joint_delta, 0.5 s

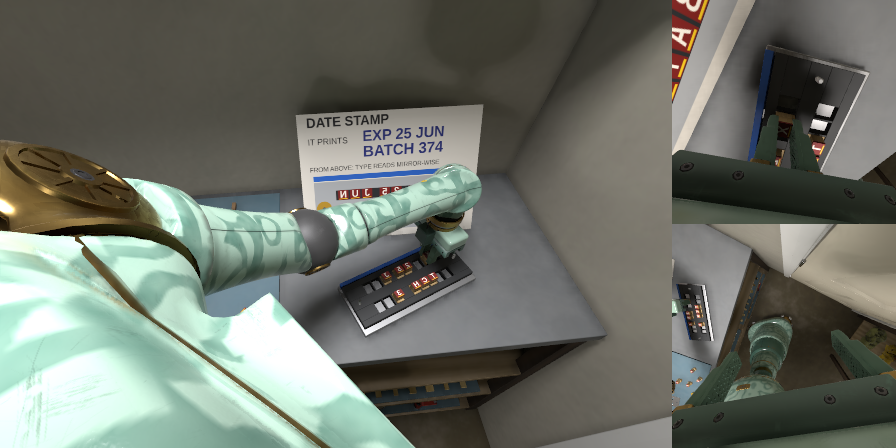R joints 145 40 -123 95 -90 112 -172, 428 -242 533, 2 0 -100, 0 -100 0, 110. L joints 41 10 -29 58 60 -109 36, 524 210 51, -1 0 -100, -29 -96 0, 15. Torso joints 457. Base. Head 46 51. Camera 85 55 669, 44 46 -77, 72 -70 0

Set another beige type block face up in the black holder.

L500499495485490523487485 B500500500
